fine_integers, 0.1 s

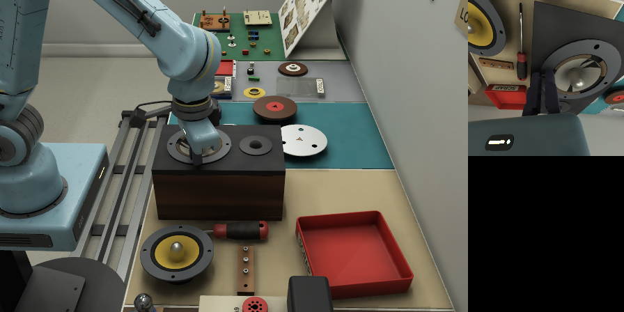R 472 -133 143, -1 0 -100, -40 92 0, 7. Base. Camera 570 -805 641, -3 80 -60, 100 4 -1
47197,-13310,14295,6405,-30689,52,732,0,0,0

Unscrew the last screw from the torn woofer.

47384,-13304,14295,13354,-28471,101,481,1,26,2
